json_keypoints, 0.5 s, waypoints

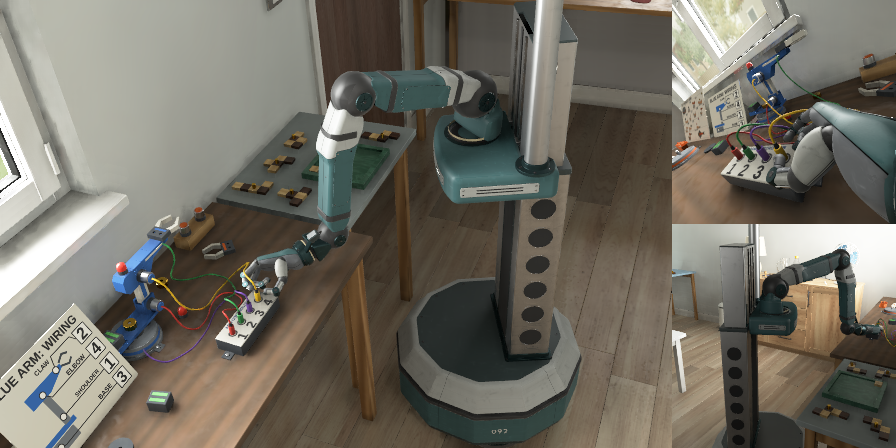R 599 348 770, 35 87 -34, 93 -36 3, 13, tips 17 27 106, 17 67 108, 6 43 74. Base. Camera 294 1569 1896, 7 -79 -61, -100 -1 -9
{"arm": {"points": [556.9, 243.2, 810.6, 583.7, 353.9, 769.5, 614.5, 341.9, 770.4], "thumb": [17.1, 26.8, 106.5], "index": [17.3, 66.6, 107.9], "middle": [6.0, 43.3, 74.1]}, "base": [0.0, 0.0, 0.000]}

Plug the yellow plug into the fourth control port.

{"arm": {"points": [485.5, 207.6, 864.3, 510.9, 318.6, 823.0, 542.0, 306.8, 823.8], "thumb": [17.1, 26.9, 107.3], "index": [17.5, 66.3, 107.9], "middle": [6.0, 43.5, 73.8]}}
